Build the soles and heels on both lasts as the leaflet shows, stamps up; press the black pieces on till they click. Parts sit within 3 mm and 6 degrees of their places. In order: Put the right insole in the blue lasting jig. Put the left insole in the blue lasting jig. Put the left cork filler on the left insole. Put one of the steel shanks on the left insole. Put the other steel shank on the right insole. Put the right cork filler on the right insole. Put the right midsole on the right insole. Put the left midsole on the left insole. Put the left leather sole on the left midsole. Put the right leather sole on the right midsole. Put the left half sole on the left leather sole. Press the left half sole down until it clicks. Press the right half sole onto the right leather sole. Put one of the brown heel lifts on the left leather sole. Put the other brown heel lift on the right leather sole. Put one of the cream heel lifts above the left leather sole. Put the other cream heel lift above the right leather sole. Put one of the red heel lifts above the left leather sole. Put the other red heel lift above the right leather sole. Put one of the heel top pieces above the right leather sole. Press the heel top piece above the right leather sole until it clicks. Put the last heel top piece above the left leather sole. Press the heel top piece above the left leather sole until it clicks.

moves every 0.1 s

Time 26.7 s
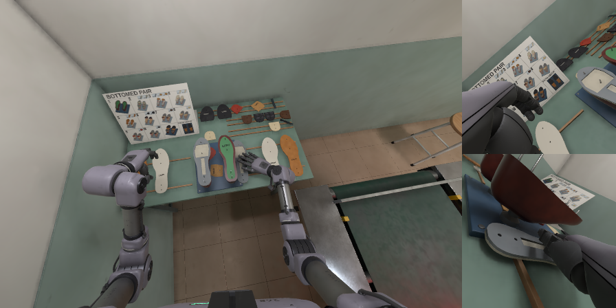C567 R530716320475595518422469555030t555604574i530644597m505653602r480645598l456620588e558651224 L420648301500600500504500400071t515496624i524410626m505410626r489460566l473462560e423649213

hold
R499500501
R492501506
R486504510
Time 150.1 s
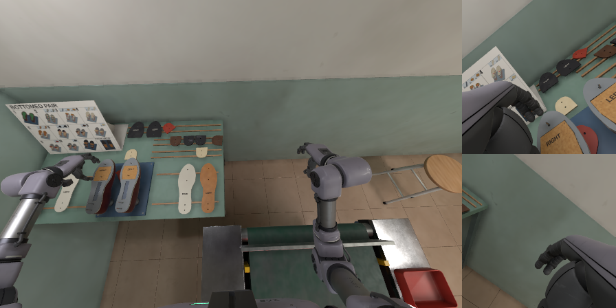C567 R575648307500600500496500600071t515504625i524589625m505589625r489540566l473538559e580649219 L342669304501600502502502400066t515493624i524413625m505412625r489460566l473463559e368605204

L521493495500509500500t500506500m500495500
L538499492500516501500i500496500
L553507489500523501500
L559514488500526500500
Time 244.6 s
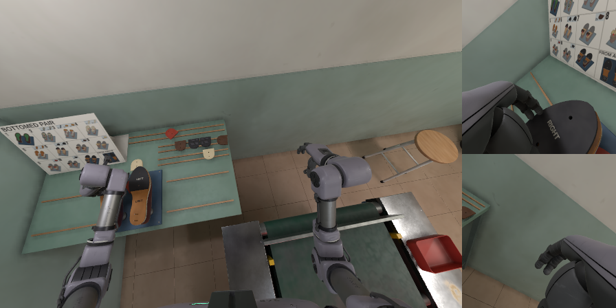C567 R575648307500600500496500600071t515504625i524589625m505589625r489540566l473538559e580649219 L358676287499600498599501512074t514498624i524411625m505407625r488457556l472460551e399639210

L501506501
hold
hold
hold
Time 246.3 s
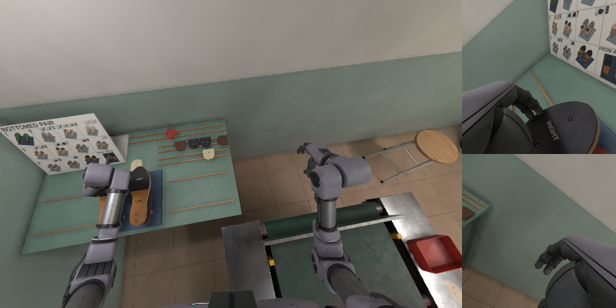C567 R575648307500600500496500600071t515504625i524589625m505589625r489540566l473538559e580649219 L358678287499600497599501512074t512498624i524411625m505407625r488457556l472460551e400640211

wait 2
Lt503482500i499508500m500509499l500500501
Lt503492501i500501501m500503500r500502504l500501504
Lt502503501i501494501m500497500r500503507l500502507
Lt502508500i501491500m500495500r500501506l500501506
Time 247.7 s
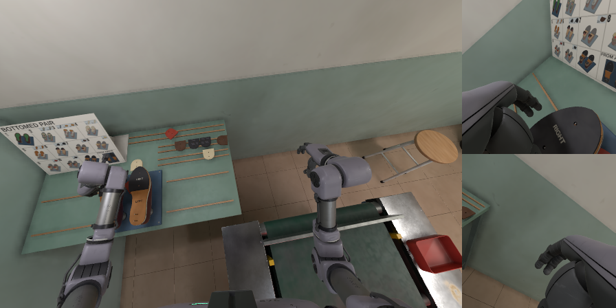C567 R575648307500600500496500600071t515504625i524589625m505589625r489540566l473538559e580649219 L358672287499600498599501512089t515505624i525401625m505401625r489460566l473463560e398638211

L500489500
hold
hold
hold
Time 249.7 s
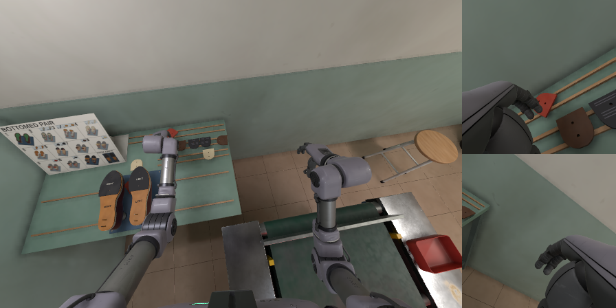C567 R575648307500600500496500600071t515504625i524589625m505589625r489540566l473538559e580649219 L418690349499600499529500404078t515500624i525407625m505407625r489460566l473463560e441642245

L526533527501517499500
L515532515501510499500
L505524504
L500515499
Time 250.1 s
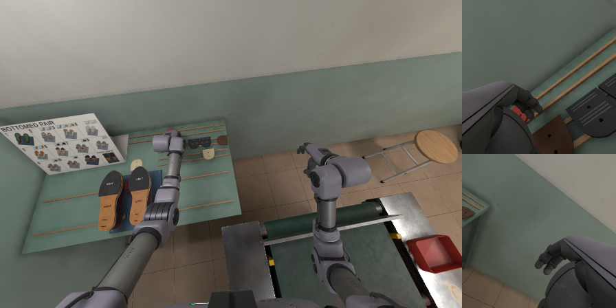C567 R575648307500600500496500600071t515504625i524589625m505589625r489540566l473538559e580649219 L424701355500600500517500401078t515500624i525407625m505407625r489460566l473463560e443637253

L499506499
L499501500500500500500
hold
L499501500
L500507500
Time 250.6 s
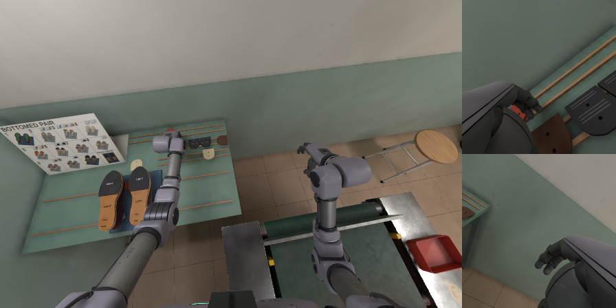C567 R575648307500600500496500600071t515504625i524589625m505589625r489540566l473538559e580649219 L423702355500600500517500401078t515500624i525407625m505407625r489460566l473463560e443637254

L500513500
L500515500
L500514500
L500508500
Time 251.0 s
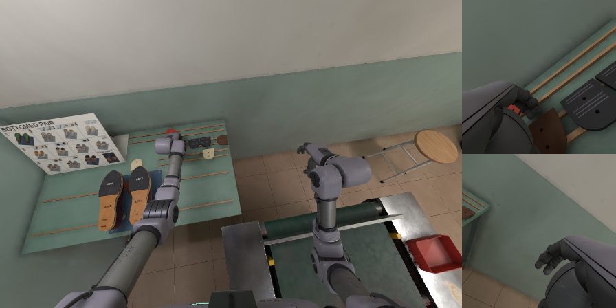C567 R575648307500600500496500600071t515504625i524589625m505589625r489540566l473538559e580649219 L423708355500600500517500401078t515500624i525407625m505407625r489460566l473463560e443636256

hold
L500500500
hold
Lt500498500i500502500m500502500
Lt500495500i500505500m500505500
Lt500495500i500505500m500505500
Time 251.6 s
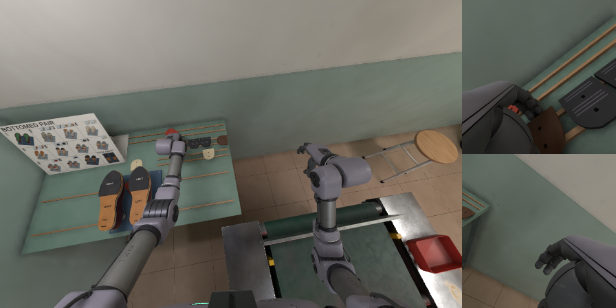C567 R575648307500600500496500600071t515504625i524589625m505589625r489540566l473538559e580649219 L423708355500600500517500401074t515498624i525409625m505409625r489460566l473463560e443636256

Lt500495500i500505500m500505500
Lt500495500i500505500m500505500
Lt500495500i500505500m500505500
Lt500499500i500505500m500505500
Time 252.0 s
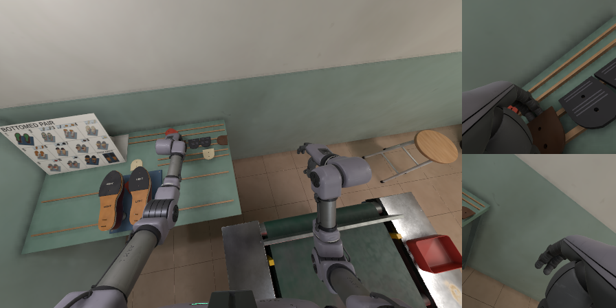C567 R575648307500600500496500600071t515504625i524589625m505589625r489540566l473538559e580649219 L423708355500600500517500401063t515493624i524415625m505415625r489460566l473463560e443636256

Lt500496500i500502500m500502500
Lt501486500i500505500m500505499r500500498l500500498
Lt501476498i499509500m500508498r500500497
Lt501475497i499511499m500510498l500500497
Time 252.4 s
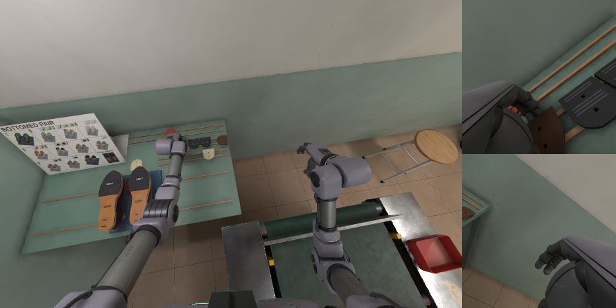C567 R575648307500600500496500600071t515504625i524589625m505589625r489540566l473538559e580649219 L423708355500600500517500401061t515492625i524415625m505415625r489460564l473463558e443636256

Lt501475497i499513499m500512498r500500497
Lt502476497m500513498r500500497l500500498
Ll500500498
Lr500500497l500500498
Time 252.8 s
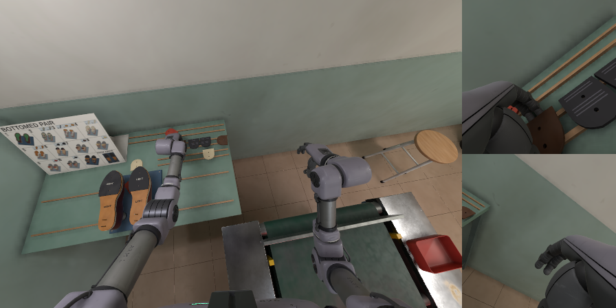C567 R575648307500600500496500600071t515504625i524589625m505589625r489540566l473538559e580649219 L423708355500600500517500401060t514491624i524416625m505415625r489460560l473463555e443636256

L500499499
L501491497500503500500r500499497l500499498
L502480493500506500500
L504466487500510500500
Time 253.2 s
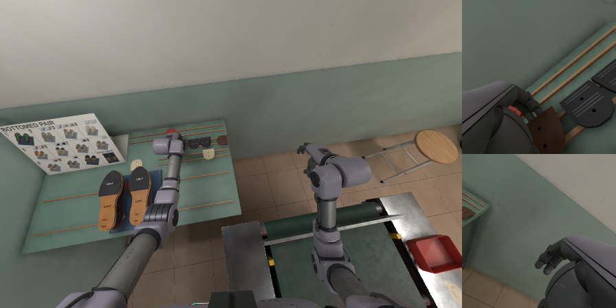C567 R575648307500600500496500600071t515504625i524589625m505589625r489540566l473538559e580649219 L424703353500600500511500401060t514491624i524416625m505415625r488459557l473462553e442638252

L506456483500514500500t503476497r500499499l500499498
L507450481500516500500
L506448481499516500500
L506455483499514499500m500512498r500499499l500499499
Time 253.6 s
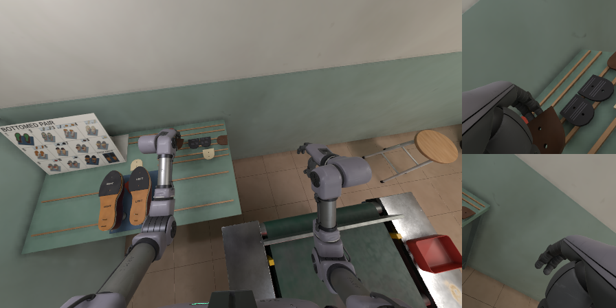C567 R575648307500600500496500600071t515504625i524589625m505589625r489540566l473538559e580649219 L427682345499600501489500401060t515491625i524416625m505416625r488458556l472461551e440643243

L505463486499512499500
L503472489499509500500
L502481493499506500500
L501491497500503499500
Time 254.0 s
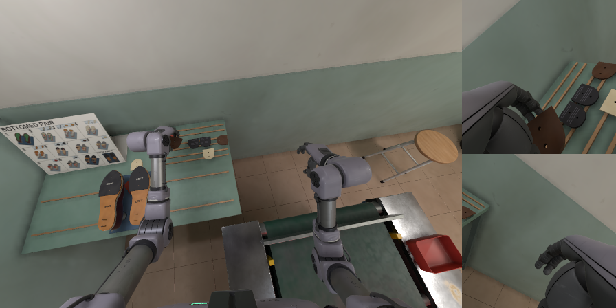C567 R575648307500600500496500600071t515504625i524589625m505589625r489540566l473538559e580649219 L428672341499600500478500402060t515491625i524416625m505416625r488457556l472460551e438644242

hold
L500500500
hold
hold
B493499508
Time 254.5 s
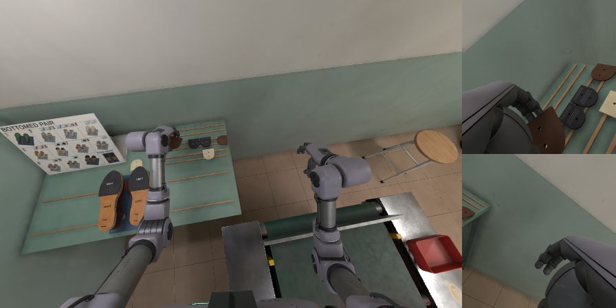C567 R575648307500600500496500600071t515504625i524589625m505589625r489540566l473538559e580649219 L428672341500600500478500403060t515491625i524416625m505416625r488457556l472460551e437644242

B480497522
B465494538
B452492552
B444490561
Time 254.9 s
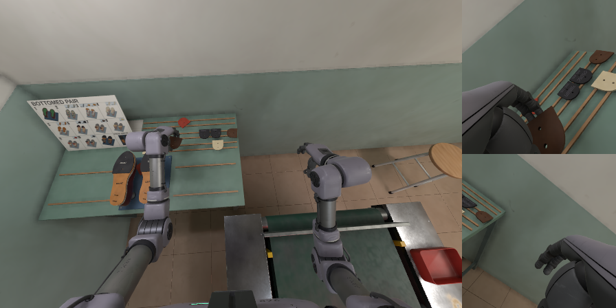C567 R575648307500600500496500600071t515504625i524589625m505589625r489540566l473538559e580649220 L428672341500600500478500403060t515491625i524416625m505416625r488457556l472460551e438644246

B440489565
B438487568
B442488564
L501500500 B449490557
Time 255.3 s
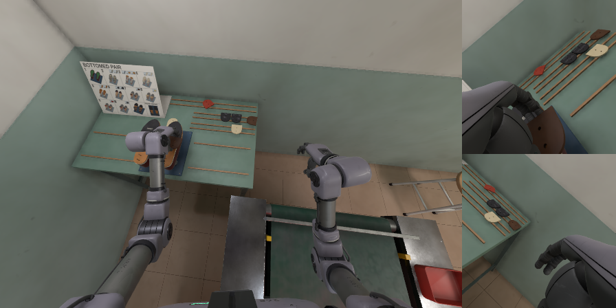C567 R575648307500600500496500600071t515504625i524589625m505589625r489540566l473538559e580649220 L428672341500600500478500403060t515491625i524416625m505416625r488457556l472460551e438644246

B458493546
B472495531
B487498514
hold
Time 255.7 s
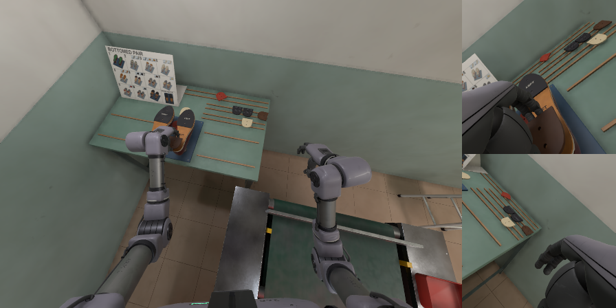C567 R575648307500600500496500600071t515504625i524589625m505589625r489540566l473538559e580649219 L428672341500600500478501403060t515491625i524416625m505416625r488457556l472460551e437644242

hold
hold
hold
hold
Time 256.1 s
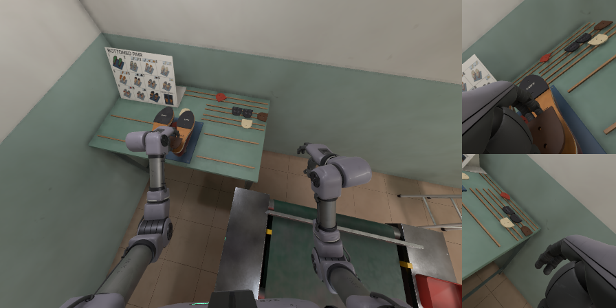C567 R575648307500600500496500600071t515504625i524589625m505589625r489540566l473538559e580649219 L428672341500600500478500403060t515491625i524416625m505416625r488457556l472460551e437644242

hold
L499504499499500500500
L498509498
L498511498
L499510499
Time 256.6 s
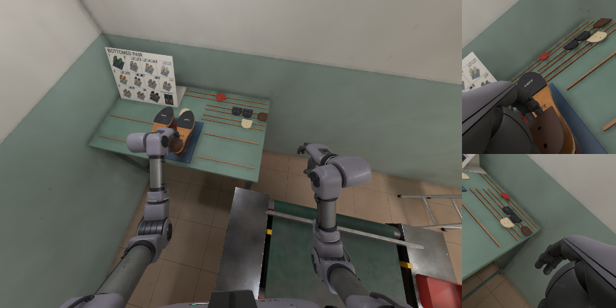C567 R575648307500600500496500600071t515504625i524589625m505589625r489540566l473538559e580649219 L427674340500600499478499403060t515491625i524416625m505416625r488457556l472460551e437644241

L500511500
L500513500
L500509500
hold
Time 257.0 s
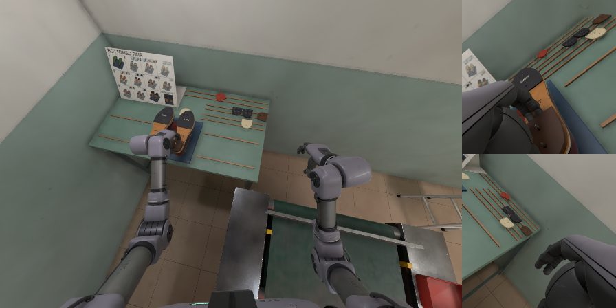C567 R575648307500600500496500600071t515504625i524589625m505589625r489540566l473538559e580649219 L427679340500600500478500403060t515491625i524416625m505416625r488457556l472460551e437644240

Lt501476497
hold
Lt500482498i499509499m500509499
Lt500494500i500503500m500503500
Lt501500500i500499500m500499500
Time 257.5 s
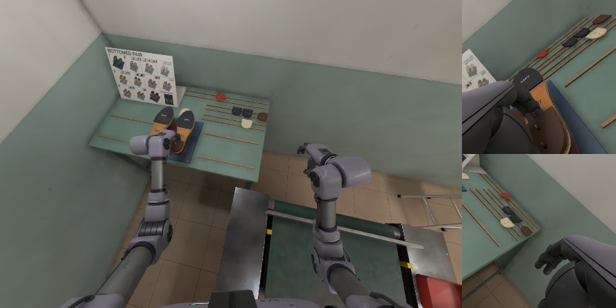C567 R575648307500600500496500600071t515504625i524589625m505589625r489540566l473538559e580649219 L427679340500600500478500403061t515492624i524416625m505416625r488457556l472460551e437644240

Lt501500500
Lt501500500i500499500m500499500
Lt499500500i500499500m500499500
Lt499502500i500497500m500496500
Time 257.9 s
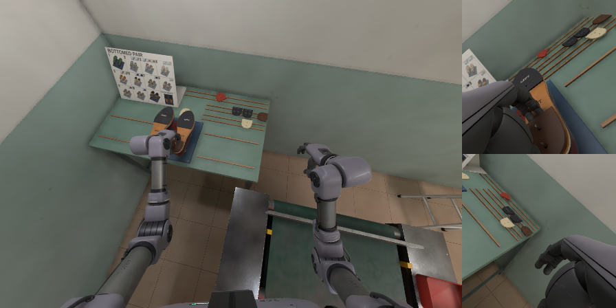C567 R575648307500600500496500600071t515504625i524589625m505589625r489540566l473538559e580649219 L427679340500600500478500403065t516494624i524414625m505415625r488457556l472460551e437644240

Lt499506500i501493500m500492500r500501503l500501502
Li501492500m500491501r500502506l501502505
Lt500503500m500492501r500503507l501502507
Li500499500m500494501r500501506
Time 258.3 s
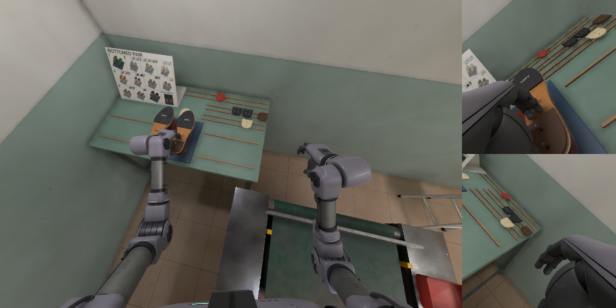C567 R575648307500600500496500600071t515504625i524589625m505589625r489540566l473538559e580649219 L427679340500600500478500403077t515499624i525406625m505408625r489460561l473462555e437644240

L501498500i500502500m500495500r500500504l500500504
L501493500r500500503
L500485500m500500499
L499480500m500503500
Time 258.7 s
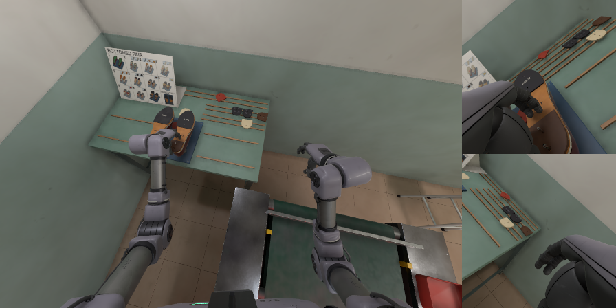C567 R575648307500600500496500600071t515504625i524589625m505589625r489540566l473538559e580649219 L428676340500600500478500403078t515499624i525408625m505404625r489460566l473462559e437644241

L500481500m500504500
L500485500
L500491500
hold
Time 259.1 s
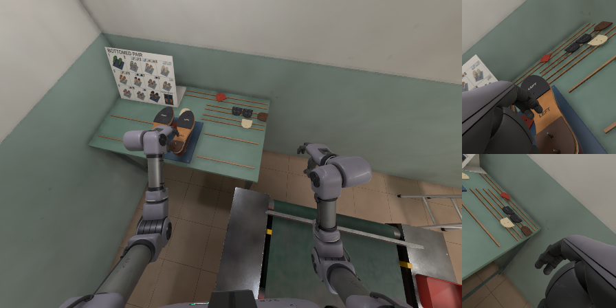C567 R575648307500600500496500600071t515504625i524589625m505589625r489540566l473538559e580649219 L427669340500600500478500403076t515499624i525408625m505407625r489460566l473462559e436644242

hold
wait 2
B501500499
B506497493
B514490483
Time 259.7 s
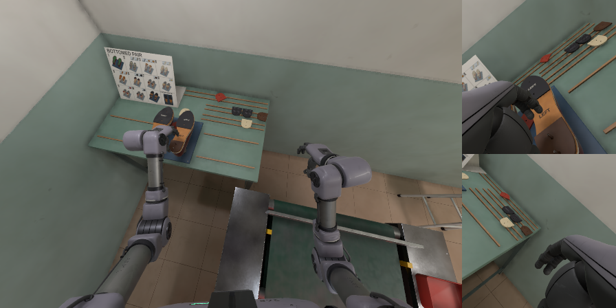C567 R575648307500600500496500600071t515504625i524589625m505589625r489540566l473538559e580649219 L427669340500600499478499403076t515499624i525408625m505407625r489460566l473462559e436643242

B524483470
B534475458
B542470448
B547465440
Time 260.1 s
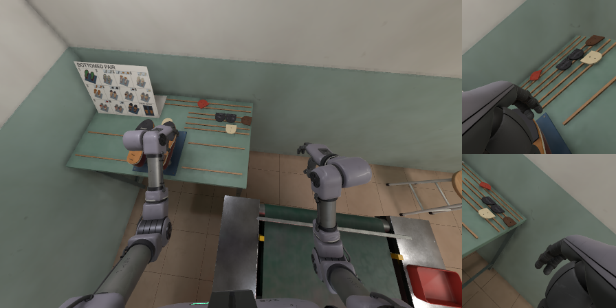C567 R575648307500600500496500600071t515504625i524589625m505589625r489540566l473538559e580649219 L427669340500600499478500403076t515499624i525408625m505407625r489460566l473462559e436643242

L502500501 B551461434
B554459431
B555459430
B551462435
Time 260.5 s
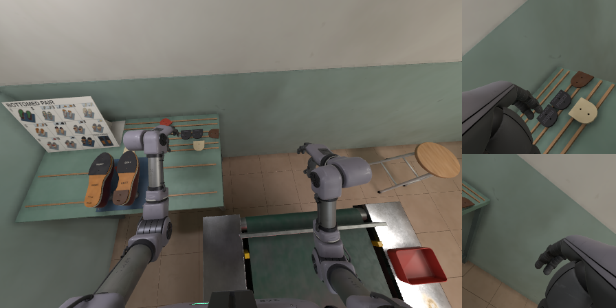C567 R575648307500600501496499600071t515504625i524589625m505589625r489540566l473538559e580649218 L428669341500600500478500403076t515499624i525408625m505407625r489460566l473462559e437644242

B547464440
B543468445
B537473453
B527481465
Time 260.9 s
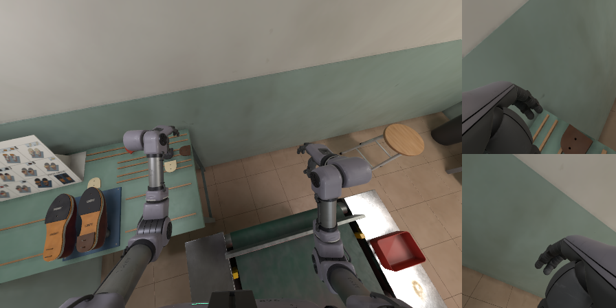C567 R575648307500600501496499600071t515504625i524589625m505589625r489540566l473538559e580649218 L428669341500600500478500403076t515499624i525408625m505407625r489460566l473462559e436644242

B517488478
B508494489
hold
hold
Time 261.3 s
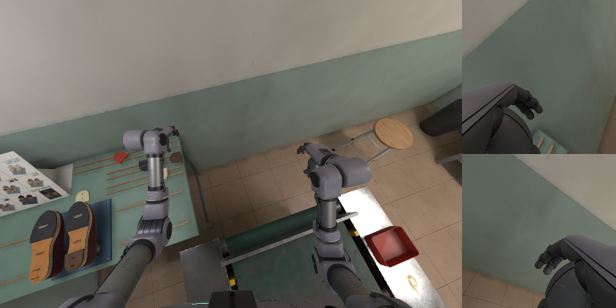C567 R575648307500600500496500600071t515504625i524589625m505589625r489540566l473538559e580649219 L428669340500600499478499403076t515499624i525408625m505407625r489460566l473462559e436643242

hold
hold
hold
hold
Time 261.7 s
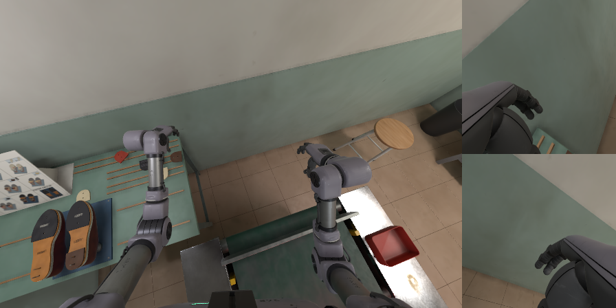C567 R575648307500600500496500600071t515504625i524589625m505589625r489540566l473538559e580649219 L428669340500600499478500403076t515499624i525408625m505407625r489460566l473462559e436643242

hold
L497512499500495500500t500501500i500498500m500499500
L494527497500488500500
L491544494500481500500t500501500i500499500
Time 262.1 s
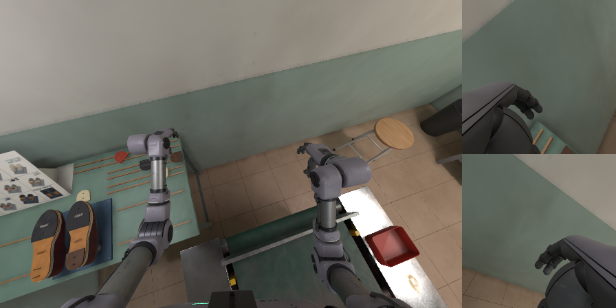C567 R575648307500600500496500600071t515504625i524589625m505589625r489540566l473538559e580649219 L426674340500600499485499401078t515499624i525406625m505407625r489460566l473462559e437645240

L489553493501476501500
L489553494501476501500
L490547495501479501500
L492536496501484501500
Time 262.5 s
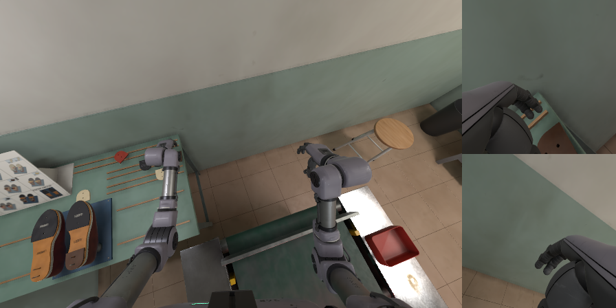C567 R575648307500600500496500600071t515504625i524589625m505589625r489540566l473538559e580649219 L421697337500600500521500402078t515500624i525406625m505407625r489460566l473462559e442647235

L495524497501490500500
L498512499500495500500
hold
hold
